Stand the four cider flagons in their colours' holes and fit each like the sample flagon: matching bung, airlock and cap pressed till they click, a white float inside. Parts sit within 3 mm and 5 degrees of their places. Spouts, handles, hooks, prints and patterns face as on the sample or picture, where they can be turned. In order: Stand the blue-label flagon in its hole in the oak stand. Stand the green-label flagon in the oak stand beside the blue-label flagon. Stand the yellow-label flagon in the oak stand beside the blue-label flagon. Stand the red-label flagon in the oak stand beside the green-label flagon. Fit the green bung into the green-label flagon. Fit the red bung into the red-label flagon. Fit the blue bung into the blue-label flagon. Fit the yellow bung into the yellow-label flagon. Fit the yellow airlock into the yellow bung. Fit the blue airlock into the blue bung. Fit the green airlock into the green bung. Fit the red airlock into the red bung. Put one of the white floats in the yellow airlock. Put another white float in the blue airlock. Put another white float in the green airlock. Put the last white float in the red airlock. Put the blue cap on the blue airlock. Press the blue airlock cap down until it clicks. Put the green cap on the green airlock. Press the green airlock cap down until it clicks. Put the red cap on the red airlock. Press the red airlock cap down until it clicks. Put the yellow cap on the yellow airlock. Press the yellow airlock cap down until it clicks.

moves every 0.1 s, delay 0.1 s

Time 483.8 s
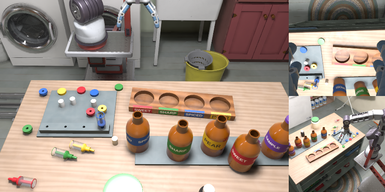C547 R495642483501600500600499499126t518426647i518574647m482574647r482426647e432556548

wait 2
R499500500 B500501500
R497500500 B500502500
R496500500 B500503501
R496500500 B500503501
R495500500 B500504501
R493500499 B500505500
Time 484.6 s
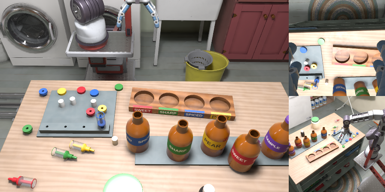C547 R495642483501600500600499499126t518426647i518574647m482574647r482426647e432556549

R493500499 B500507501
R492500500 B500508501
R491500500500501500500 B500508501
R489500499 B500508501
R489500499 B500509502
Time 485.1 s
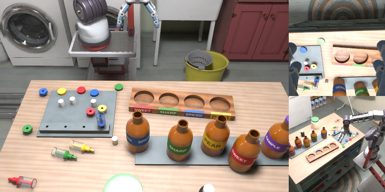C547 R495642483501600500600499498126t518426647i518574647m482574647r482426647e435556551

R488500500 B500511502
R487500500 B500511502
R486500500 B500512502
R485500499 B500512502
R485500499500501500500 B500513502
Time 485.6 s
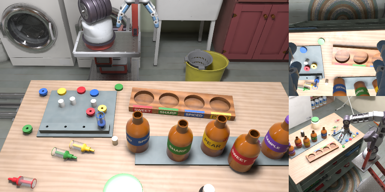C547 R495642483501600500600499499126t518426647i518574647m482574647r482426647e439557555

R484500500 B500514502
R483499500 B500514502
R482499499 B500515502
R482500499500501501500 B500515503
R482500500 B500516503
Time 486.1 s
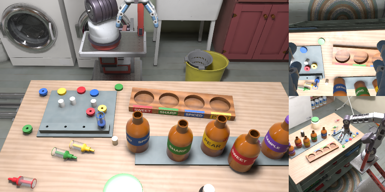C547 R495642483501600500600499499126t518426647i518574647m482574647r482426647e445557560

R481500500 B500516503
R480500500 B501517502
R480500499500501500500 B501517502
R480500499 B500517503
R480500500 B500517503
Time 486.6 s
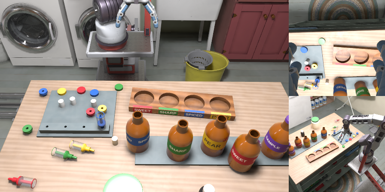C547 R494642483501600500600499498126t518426647i518574647m482574647r482426647e453558565

R480500500 B500518503
R479500500 B500518503
R479500500500501500500 B501518503
R478500499 B501518503
R479500500 B500518503
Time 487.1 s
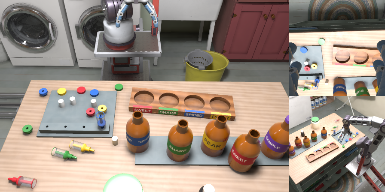C547 R494642483501600500600499499126t518426647i518574647m482574647r482426647e465559570

R479500500500501501500 B501518503
R479500500 B501518503
R479500500 B500518503
R479499501 B501518503
R479500499500501500500 B501517502
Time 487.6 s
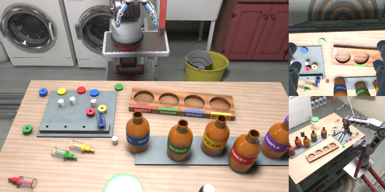C547 R494642483501600500600499499126t518426647i518574647m482574647r482426647e478559573

R480500500 B500517502
R480500501 B501517503
R481501500 B501517503
R481500500500501501500 B501516503
R481499501 B501516502
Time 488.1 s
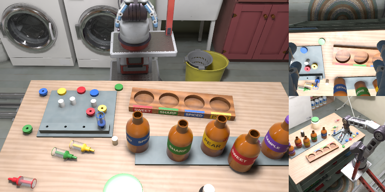C547 R494642483501600500600499499126t518426647i518574647m482574647r482426647e491560575

R482500500 B501515502
R483499501 B501515502
R483501499 B501514503
R484500501500501500500 B501514503
R484501500 B501513502
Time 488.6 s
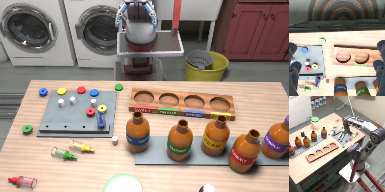C547 R494642483501600500600499499126t518426647i518574647m482574647r482426647e503560574

R486500500 B500512502
R486500500 B500512502
R487499501 B501511502
R488500500 B501511501
R489500501500501500500 B501509501
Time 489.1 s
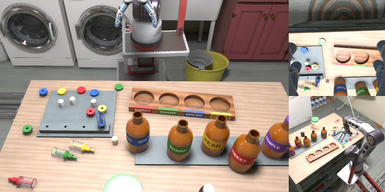C547 R494642483501600500600499499126t518426647i518574647m482574647r482426647e512559573

R490500500 B501509501
R490500500 B500508502
R492500501 B500507502
R493500500 B501506501
R493500500 B501506500
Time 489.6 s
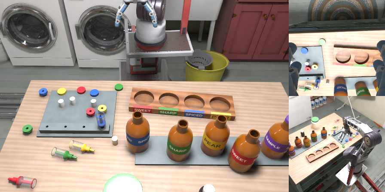C547 R494642483501600500600499499126t518426647i518574647m482574647r482426647e517559572

R494500500 B500505501
R496500500 B500504501
R497500500
R498500500 B500502500
hold
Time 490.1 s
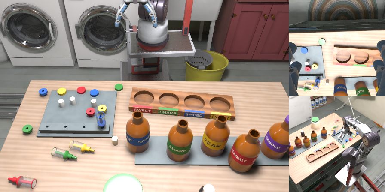C547 R494642483501600500600499499126t518426647i518574647m482574647r482426647e520559571

R500500500
hold
hold
R500505477t500502500i500499500m500499500r500501500
R501510454t500505500i500495500m500495500r500505500
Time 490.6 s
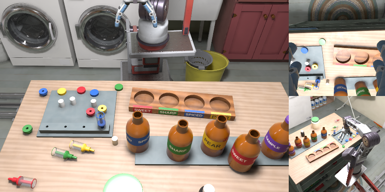C547 R494642483501600500600499499126t518426647i518574647m482574647r482426647e520559571

R501513442t500508500i500492500m500492500r500508500
R501511445t500510500i500490500m500490500r500510500
R501512443t500510500i500489500m500489500r500511500
R501512444t500508500i500489500m500489500r500511500
R501512443t500506500i500489500m500489500r500511500
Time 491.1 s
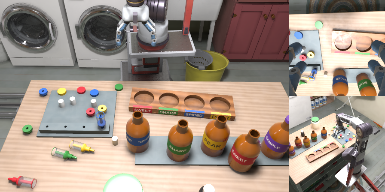C547 R495648453501600500600499499106t518439647i518561647m482561647r482439647e511557538

R500512444t500505500i500496500m500496500r500504500
R501512444t500506500i500496500m500496500r500504500
R501512444t500498500i500495500m500495500r500505500
R501512444499500501500t500507501i500480500m500480500r500520500
R501512445t500499500i500499500m500499500r500501500
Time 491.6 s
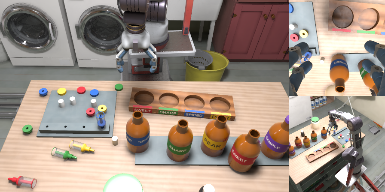C547 R496653427501600500600499499090t518446647i518552647m482552647r482448647e508562514

R501512445t500503499
R500512444t500500499
R501512444i500505499m500505499r500495499
R501511448
R501507467
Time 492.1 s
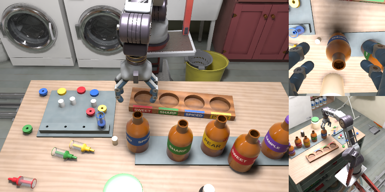C547 R496659397500600500600500499087t518448647i518551647m482551647r482449647e506575488

R500502488
hold
hold
R500515500
R501530499
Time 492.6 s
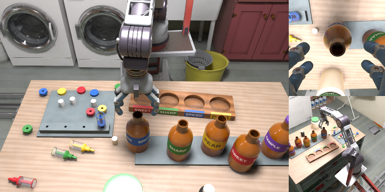C547 R497661389500600500600500499088t518448647i518552646m482552646r482448646e506581480

R501540499
R500539500
R500539500
R500535501t500504500i500498500m500498500r500502500
R500527500t500508500i500494500m500494500r500506500
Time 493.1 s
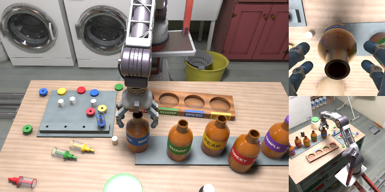C547 R497681388500600500600500499088t518448647i518552646m482552646r482448646e506586475

R500518500t500507500i500491500m500491500r500509500
R500509500t500503500i500495500m500495500r500505500
Ri500495500m500495500r500505500
Rt500496500i500498500m500498500r500502500
Rt500506500i500484499m500484499r500516499
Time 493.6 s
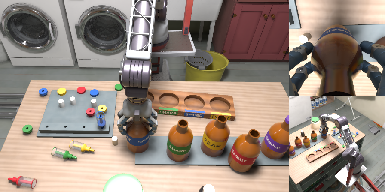C547 R497688388500600500600500499075t518454647i518545646m482545646r482455646e505587474

Rt500518498i500469495m500469495r500531495
Rt500526496i500460490m500460490r500540490
Ri500462490r500540490
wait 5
R500498501
R503490503
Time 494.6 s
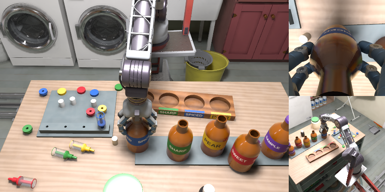C547 R497688388500600500600500499069t519457647i518541646m482541646r482456646e505587474

R509481508500499500500
R519477516499498500500
R528477523499497500500
R534480528500497500500
R536483531500497500500
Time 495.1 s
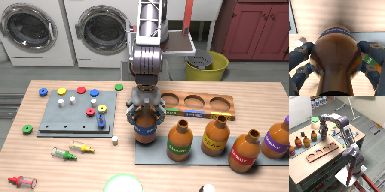C547 R508679398500600499600500502069t519457647i518541647m482541646r482456646e511578484

R536487532501497500500
R536488531500496500500
R537490531500496500500
R537492532500497500500
R537495532501497500500
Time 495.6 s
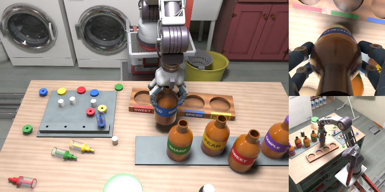C547 R527675415500600499600500508069t519457647i518541647m482541646r482456646e518569498

R536497532501497499500
R537499532500497499500
R537501532500497500500
R537501532500496500500
R534501529500496500500
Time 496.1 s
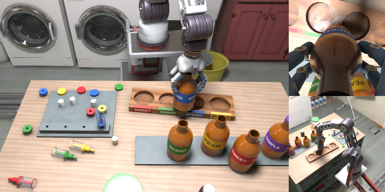C547 R546677432500600499599500514069t519457647i518541647m482541646r482456646e524564509

R522499519
hold
R500497500501500499500
R499497500
hold
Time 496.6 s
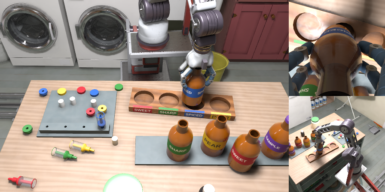C547 R551677437500600500599500516069t519457647i518541646m482541646r482456646e526564511

R501498500
R506502500
R511506500
R510508501500500501500
R507508501
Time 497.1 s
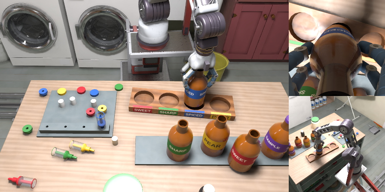C547 R555680437500600500599500516069t519457647i518541647m482541646r482456646e528565509

R503509501
R501510500
R500511501
R500511500
R500506501
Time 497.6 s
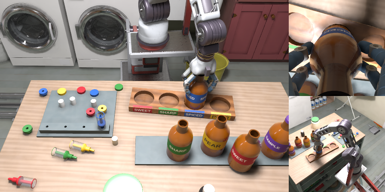C547 R555687437500600500599500516069t519457647i518541646m482541646r482456646e529566506

R500501500
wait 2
R500501500t500512499i500481497m500481497r500521497
R500500500t500499500i500499500m500499500r500500501
Ri500501500m500501500r500499500
hold
Rt500499500i500501500m500501500r500500499
hold
Rt500495500i500504500m500504500r500496500
R500490500t499494500i500508500m500508500r500493500
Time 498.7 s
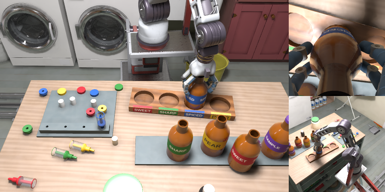C547 R555688437500600500599500516075t519454647i518544647m482544646r482454646e529567506

R500472500i500507500m500507500
R500458500t500499500i500504500m500504500r500498500
R500454500t500501500r500501500
R498457497500501500500
R496462491500502500500
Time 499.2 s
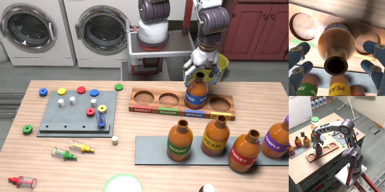C547 R555671437500600499599500516086t519449647i518551647m482551647r482449646e526562515

R492473479501504500500t500499500i500501500m500501500r500499500
R486486464500507500500
R481497453500509500500
R480500450500510500500t500499500
R480501448500510500500
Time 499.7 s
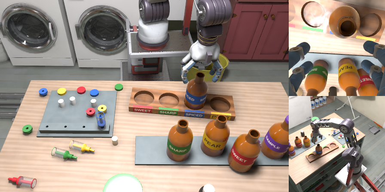C547 R549661421500600500600500505087t518449647i518551647m482551647r482448646e525567503

R479500448499510500500
R479500448499511500500
R479500448499511500500
R479501448500510500500
R479501448500510500500
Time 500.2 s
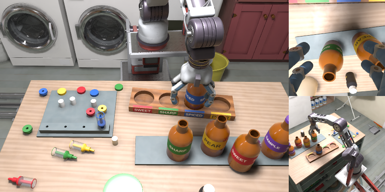C547 R540660396500600500599500488088t518448647i518551647m482551647r482448646e524577486

R484501460499508500500
R492500480499504500500
hold
hold
hold
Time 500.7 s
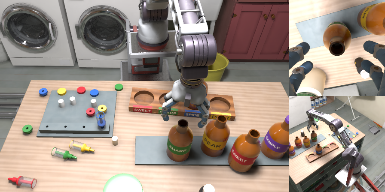C547 R533660380500600500597500477088t518448647i518551647m482551647r482448646e522588473

R501515500
R501530500
R500540499
R500540500
R500539500
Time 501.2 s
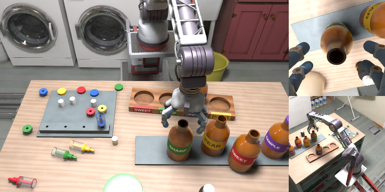C547 R534673380500600500597500477088t518448647i518551647m482551647r482448646e522591470

R500535500t500502500i500498500m500498500r500502500
R500528500t500506500i500495500m500495500r500506500
R500518500t500509500i500491500m500491500r500509500
R500508500t500509500i500495500m500495500r500506500
Rt500501500i500495500m500495500r500506500
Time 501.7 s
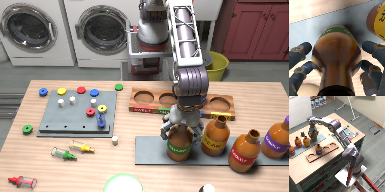C547 R534687380500600500597500477075t518455647i518546647m482546647r482454646e523594468

Ri500494500m500494500r500507500
Rt500509499i500478497m500478497r500521497
Rt500521497i500465493m500465493r500535493
Rt500524496i500462490m500462490r500539490
hold
hold
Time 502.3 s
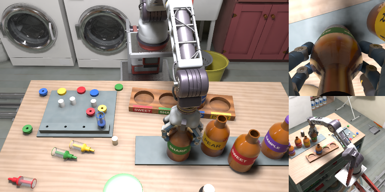C547 R534688380500600500597500477068t519457646i518541646m482541646r482458646e523594468

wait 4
R500498501
R499490504500502500500
R499481510500504500500
R499476522499509500500
R500475533499514500500
R499478541500516500500
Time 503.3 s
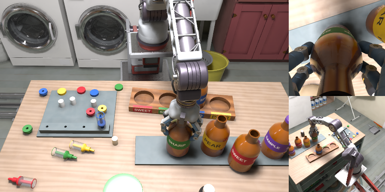C547 R533682386500600499595500468068t519457646i518541646m482541646r482458646e522585476

R498481543500517500500
R498486544500518500500
R499489544501518500500
R499492544501518500500
R498495544500518500500
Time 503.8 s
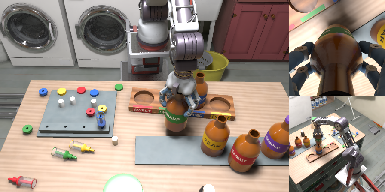C547 R532676409500600499580499440068t519457646i518541646m482541646r482458646e520571495

R498498545500518500500
R498500545501517500500
R499501546501517500500
R498501543500516500500
R499500527500511500500
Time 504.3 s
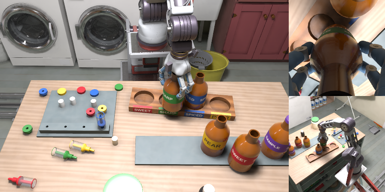C547 R531677433500600499556499417068t519457646i518541646m482541646r482457646e519563513

R499498509
hold
hold
hold
hold
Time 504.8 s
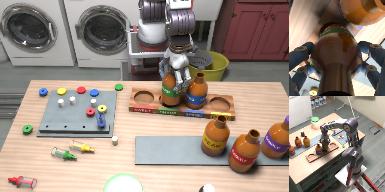C547 R530677437500600499551499414068t519457646i518541646m482541646r482457646e518562514

R498502504
R496507508501499499500
R495509508
R497507505
R499508502
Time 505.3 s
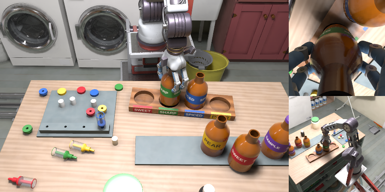C547 R529682440501600500551500414068t519457646i518541646m482541646r482457646e518562514

R500509501
R500511500
R501510501
R501506500
R500500500
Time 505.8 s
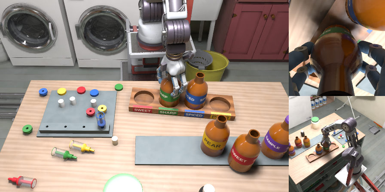C547 R529688440501600500551500414068t519457646i518541646m482541646r482457646e519564510

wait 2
R500500501t499517498i501472494m501472494r501530494
Rt500506499i500490499m500490499r500510499
Rt500499500i500500501m500500501r500499500
Ri500501500m500501500
Rt500499500r500499500
Rt500499500
Rt500497500i500502500m500502500r500498500
Rt500493500i500507500m500507500r500493500
Ri500508500m500509500
